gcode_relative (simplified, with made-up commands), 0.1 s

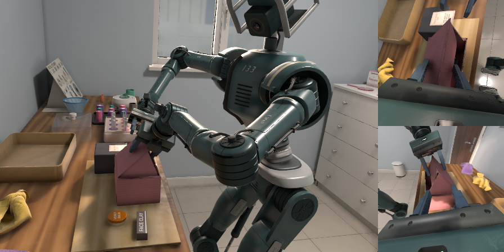R 415 -149 156, 21 95 -23, 93 -13 33, 50. L 424 -3 144, 35 -56 -75, -91 -1 -42, 58. Base. Camera 534 935 545, -25 -92 -31, -97 24 7

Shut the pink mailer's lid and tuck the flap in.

T1 G91 G1 X-2.8 Y-6.4 Z-3.6 A2.1 B3.0 C-1.5 S23.5
T2 G91 G1 X-0.9 Y-0.7 Z-0.8 A-0.1 B0.7 C-0.2 S57.1
